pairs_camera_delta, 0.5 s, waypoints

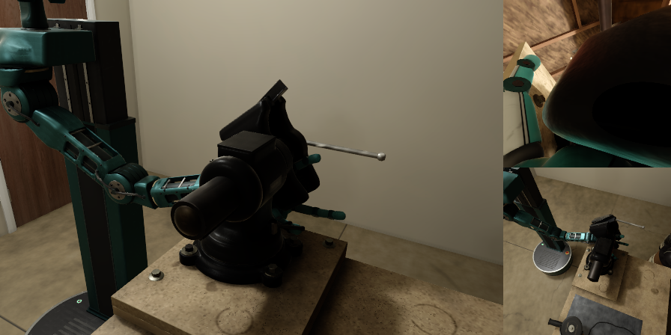R 134 67 752, 70 -5 -71, -65 -44 -62, 148, tips 0 -84 152, 73 42 152, -76 44 151. Camera 1372, 3 -92 -38

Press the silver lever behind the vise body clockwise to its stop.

position x=-2 y=+0 z=+2 rotation rx=+3.0 ry=+0.3 rz=-1.9 grip=-10 thumb thumb_x=+0 thumb_y=+0 thumb_z=+0 index index_x=+0 index_y=+0 index_z=+0 middle middle_x=+21 middle_y=-12 middle_z=+7
